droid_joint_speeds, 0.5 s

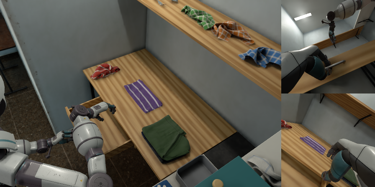R joints 95 44 -82 130 21 -81 79, 678 -42 1025, 35 4 -94, 93 11 35, 61, tips 21 17 153, 30 99 154, 6 99 155. L joints -10 5 -7 108 -7 35 12, 468 109 738, 91 -26 -33, -34 1 -94, 0, tips 23 -53 151, 33 -66 154, 6 -60 151. Torso joints 472. Base. Camera 325 -966 2212, 39 59 -71, 84 -53 2

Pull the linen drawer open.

[0.00, 0.00, 0.00, 0.00, 0.00, 0.00, 0.00, 0.48, 0.000, 0.000, 0.000, 0.000, 0.000, 0.000, 0.000, 0.000, 0.000, -0.05, 0.00, 0.00, 0.02, 0.00, 0.03, -0.01, 1.00, 0.000, 0.000, 0.000, 0.000, 0.000, 0.000, 0.000, 0.000, 0.000, 0.000, 0.000, 0.000, 0.000]
